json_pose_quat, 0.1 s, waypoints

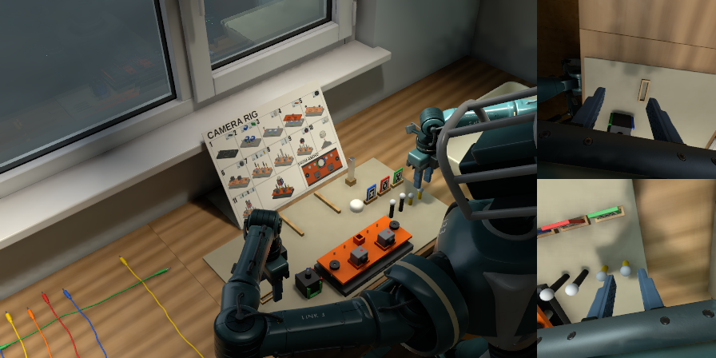R 439 -291 76, 0 0 -100, 0 -100 0, 32. L 393 299 116, 0 0 -100, 100 -9 0, 60. Base. Camera -318 773 1188, 62 -43 -65, -61 -79 -5
{"right": {"position": [0.439, -0.291, 0.076], "rotation": [0.002, -1.000, -0.002, 0.001], "gripper": 0.032}, "left": {"position": [0.393, 0.299, 0.116], "rotation": [0.002, 0.738, 0.674, 0.002], "gripper": 0.060}, "base": [0.000, 0.000, 0.000]}

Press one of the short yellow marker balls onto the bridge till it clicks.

{"right": {"position": [0.439, -0.290, 0.077], "rotation": [0.000, -1.000, -0.004, -0.003]}, "left": {"position": [0.393, 0.299, 0.115], "rotation": [0.002, 0.741, 0.672, 0.002]}}
